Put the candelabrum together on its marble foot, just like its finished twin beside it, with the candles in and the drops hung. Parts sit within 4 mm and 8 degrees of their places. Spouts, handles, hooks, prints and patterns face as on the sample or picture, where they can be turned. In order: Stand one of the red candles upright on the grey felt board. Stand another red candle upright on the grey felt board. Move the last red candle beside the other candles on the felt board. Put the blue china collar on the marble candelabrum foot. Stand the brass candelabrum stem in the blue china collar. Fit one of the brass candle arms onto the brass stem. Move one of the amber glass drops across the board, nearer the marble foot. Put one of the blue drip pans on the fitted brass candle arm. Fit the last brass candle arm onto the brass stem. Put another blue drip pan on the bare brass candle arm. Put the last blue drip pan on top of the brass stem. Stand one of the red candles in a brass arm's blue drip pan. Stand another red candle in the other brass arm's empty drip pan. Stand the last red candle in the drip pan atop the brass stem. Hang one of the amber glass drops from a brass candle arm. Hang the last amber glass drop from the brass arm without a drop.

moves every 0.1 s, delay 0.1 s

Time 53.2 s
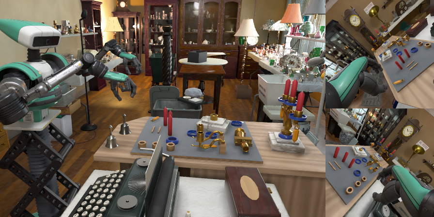C518 R459569516526596506594473521040t515519624i524574625m506574626r490540565l479539560e371561449 L453564636525596493408526529040t515481625i524426626m506425625r490460566l478461560e363570693

R500493500e501497503 L500492500500500501500e500492497
Re501503502 Le501499497
L501501500
hold
L500499500
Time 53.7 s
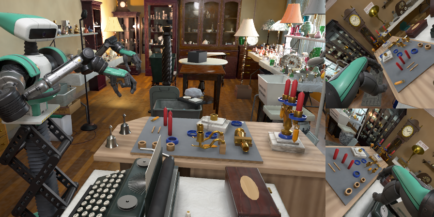C518 R459566516526596505594474521040t515519624i524574625m506574626r490540565l479539560e371560450 L453561636524597492408525529040t515481625i524426626m506425625r490460566l478461560e364567691

hold
B500501500
B500505499
B499511498
B498517498
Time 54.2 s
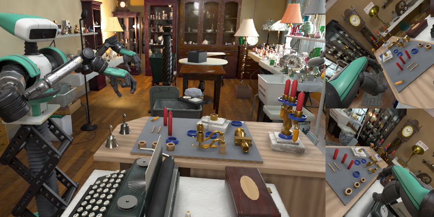C518 R459566516526596505594473521040t515519624i524574625m506574626r490540565l479539560e371560451 L453561636524597493408526529040t515481625i524426626m506425625r490460566l478461560e364567692

R499498504500500500500 B498522497
B498526496
B498531496
B497535496
B497539495
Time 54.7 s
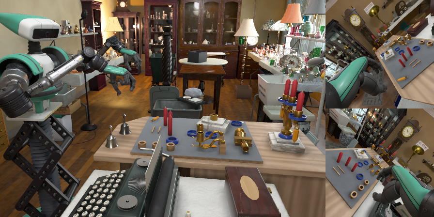C518 R457566528526596505594473520040t515519624i524574625m506574626r490540565l479539560e368560463 L453561648524597492408526530040t515481625i524426626m506425625r490460566l478461560e364567704

R500499502 B497543494
B497547493
B496549493
B496551493
B496554492
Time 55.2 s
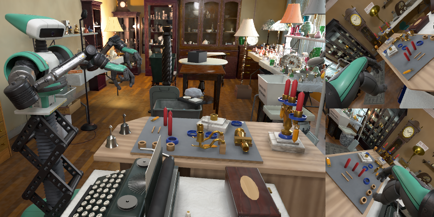C518 R453566549526596505595473518040t515519624i524574625m506574626r490540565l479539560e363560486 L452561669524597492409526532040t515481625i524426626m506425625r490460566l478461560e364567728

B496556492
B496556492
B496556492
B496557492
B496556493
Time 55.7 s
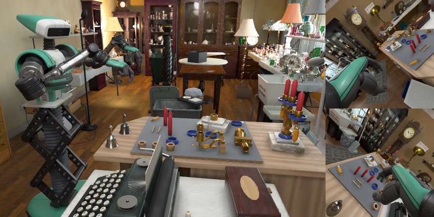C518 R449566576526596504595473515040t515519624i524574625m506574626r490540565l479539560e357560516 L452561696524597491410526535040t515481625i524426626m506425625r490460566l478461560e366567757

B496555493
B496554492
B496552492
B497549493
B497546494
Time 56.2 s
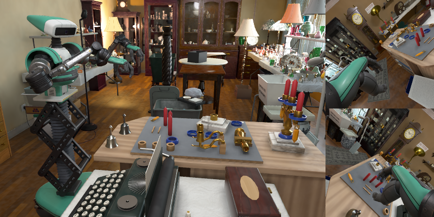C518 R446566603526596503596473512040t515519624i524574625m506574626r490540565l479539560e352560545 L452561723524597490411526537040t515481625i524426626m506425625r490460566l478461560e368567786

B497542494
B497538495
B497535495
B497531496
B498526496
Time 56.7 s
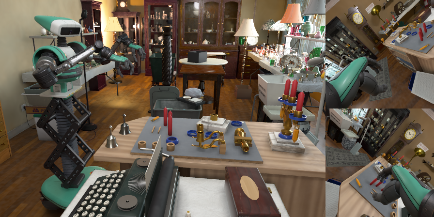C518 R444566623526596502596473510040t515519624i524574625m506574626r490540565l479539560e349560567 L453561743523597489412526539040t515481625i524426626m506425625r490460566l478461560e370567807

B499520497
B499515498
B499510499
B500505499
B500502498
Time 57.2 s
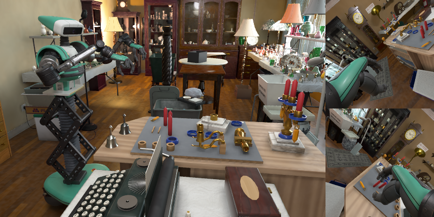C518 R444566632526596502596474509040t515519624i524574625m506574626r490540565l479539560e348560577 L454561752523597489412526540040t515481625i524426626m506425625r490460566l478461560e371567817

B500504496
B500509493
B500513489
B500517485
B500521481
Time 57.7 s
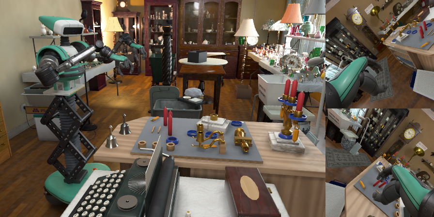C518 R442566632527596502596473507040t515519624i524574625m506574626r490540565l479539560e346560580 L455560751523597489413525542040t515481625i524426626m506425625r490460566l478461560e374567820

B500525477
B500528474
B500531471
B500535468
B501539465
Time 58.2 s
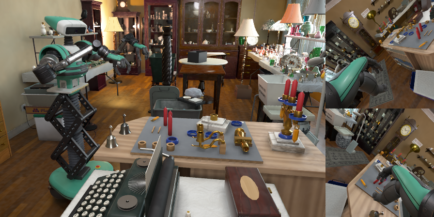C518 R437566636527596499596473498040t515519624i524574625m506574626r490540565l479539560e336560593 L460560754522597487417526550040t515481625i524426626m506425625r490460566l478461560e386567829

B501542462
B501544459
B501547457
B502550455
B502552453
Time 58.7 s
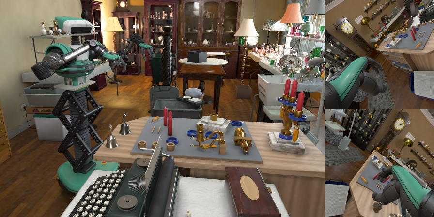C518 R429566643526596495595473484040t515519624i524574625m506574626r490540565l479539560e323560615 L470560756520597484426526562040t515481625i524426626m506425625r490460566l478461560e408567841

B502553451
B501555449
B502557448
B502558447
B502559446
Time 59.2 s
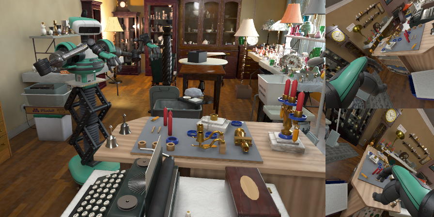C518 R421566654525596491590473466040t515519624i524574625m506574626r490540565l479539560e312560646 L482560757516597480439526575040t515481625i524426626m506425625r490460566l478461560e438567852

B502560445
B502561445
B502561445
B502560445
B503559445
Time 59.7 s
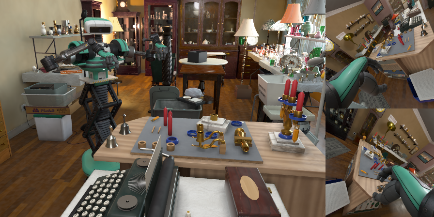C518 R415566667522596486581473448040t515519624i524574625m506574626r490540565l479539560e307560683 L496560756512597477455526586040t515481625i524426626m506425625r490460566l478461560e472567858

B503559446
B502558447
B501557448
B502555449
B502554451
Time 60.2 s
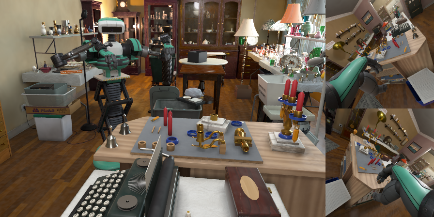C518 R412566681519596481569473433040t515519624i524574625m506574626r490540565l479539560e309560718 L510561751507597475474526593040t515481625i524426626m506425625r490460566l478461560e507567856

B501552453
B501549455
B501546457
B501544460
B501541462
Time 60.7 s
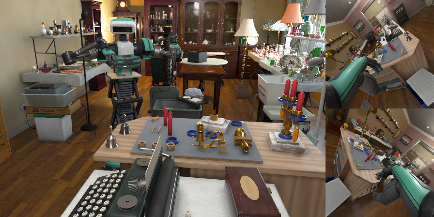C518 R411566693515596478556473422040t515519624i524574625m506574626r490540565l479539560e316560748 L520561745502597474491526596040t515481625i524426626m506425625r490460566l478461560e535567848

B501538465
B501535468
B500532472
B500528475
B500524478
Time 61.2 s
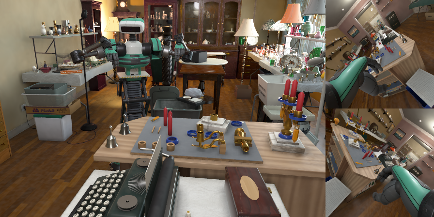C518 R412566702512596476545473415040t515519624i524574625m506574626r490540565l479539560e325560769 L527561739499597474503526597040t515481625i524426626m506425625r490460566l478461560e556567840

B500520481
B500516485
B500512489
B500508493
B500504496
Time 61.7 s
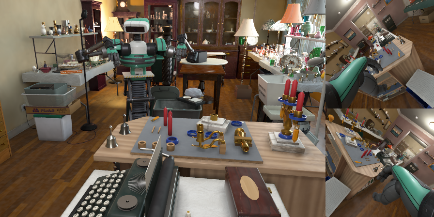C518 R413566706511596476540473412040t515519624i524574625m506574626r490540565l479539560e331560779 L530561736497597475510526596040t515481625i524426626m506425625r490460566l478461560e565567835

B500502498
B500504497
B500508493
B500512489
B500517485
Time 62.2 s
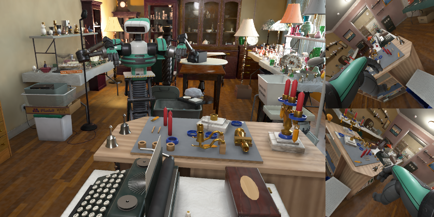C518 R412566707511596476538473411040t515519624i524574625m506574626r490540565l479539560e332560781 L529560735497597475511526596040t515481625i524426626m506425625r490460566l478461560e568567833

B500521482
B500524478
B500528475
B500531472
B501535469
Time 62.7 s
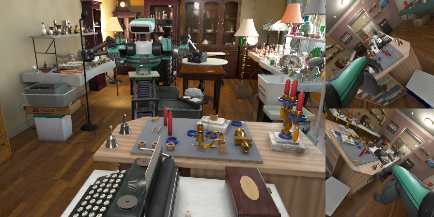C518 R415566712509596475531473409040t515519624i524574625m506574626r490540565l479539560e340560792 L533560731495597475519526595040t515481625i524426626m506425625r490460566l478461560e578567826

B501538466
B501542463
B501544460
B501547458
B501549456
